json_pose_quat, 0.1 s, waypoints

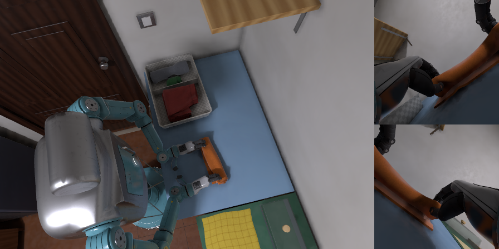R 478 -111 843, 81 0 -58, 58 0 81, 12, tips 16 38 122, 21 65 124, 4 67 124. L 469 77 843, 81 1 -58, -58 -1 -81, 13, tips 16 -38 122, 21 -65 124, 4 -67 124. Base. Camera 363 -256 2044, 5 37 -93, 95 -32 -7
{"right": {"position": [0.478, -0.111, 0.843], "rotation": [0.322, 0.628, 0.630, 0.323], "gripper": 0.012, "thumb": [0.016, 0.038, 0.122], "index": [0.021, 0.065, 0.124], "middle": [0.004, 0.067, 0.124]}, "left": {"position": [0.469, 0.077, 0.843], "rotation": [0.326, -0.634, 0.624, -0.320], "gripper": 0.013, "thumb": [0.016, -0.038, 0.122], "index": [0.021, -0.065, 0.124], "middle": [0.004, -0.067, 0.124]}, "base": [0.000, 0.000, 0.000]}

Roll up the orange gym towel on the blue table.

{"right": {"position": [0.478, -0.111, 0.844], "rotation": [0.323, 0.629, 0.629, 0.321], "gripper": 0.015, "thumb": [0.016, 0.035, 0.123], "index": [0.021, 0.066, 0.124], "middle": [0.004, 0.066, 0.124]}, "left": {"rotation": [0.327, -0.632, 0.624, -0.321], "gripper": 0.017, "thumb": [0.016, -0.035, 0.123], "index": [0.021, -0.067, 0.125], "middle": [0.004, -0.067, 0.125]}, "base": [-0.001, 0.000, 0.000]}
